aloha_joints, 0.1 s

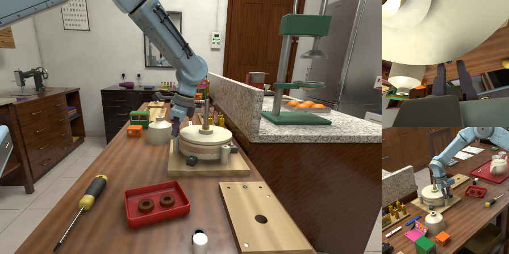R joints 11 56 10 80 -19 66 18, 632 -25 99, -19 15 -97, -64 -77 0, 19. Torso joints 581. Base. Camera 323 -576 312, 53 79 -31, 84 -55 2
[0.193, 0.980, 0.181, 1.394, -0.325, 1.149, 0.313, 0.26, 0.581, 0.000, 0.000, 0.000]

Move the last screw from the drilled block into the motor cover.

[0.204, 0.955, 0.185, 1.402, -0.342, 1.177, 0.275, 0.26, 0.581, 0.000, 0.000, 0.000]
